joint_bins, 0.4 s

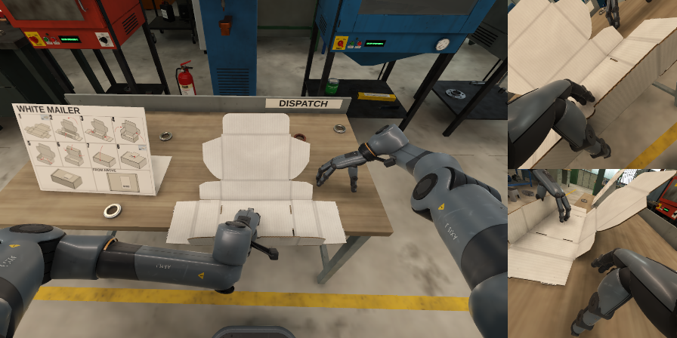R joints 63 35 -143 16 22 82 76, 585 -291 828, -33 10 -94, 27 96 1, 96, tips 17 -13 122, 29 107 123, 6 107 124, -18 107 121. L joints 39 43 -90 120 2 -74 92, 402 10 819, -3 0 -100, -98 18 3, 86, tips 16 3 124, 28 -96 125, 6 -103 123, -17 -96 121. Torso joints 712. Base. Head 0 50. Camera 126 0 1463, 64 0 -77, 0 -100 0

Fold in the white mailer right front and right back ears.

129 127 119 128 138 128 128 255 128 128 128 128 128 128 128 128 128 128 128 128 128 128 128 128 128 128 128 218 128 128 128 128 128 128 128 128 128 128 128 129 128 128 128 128 128 128
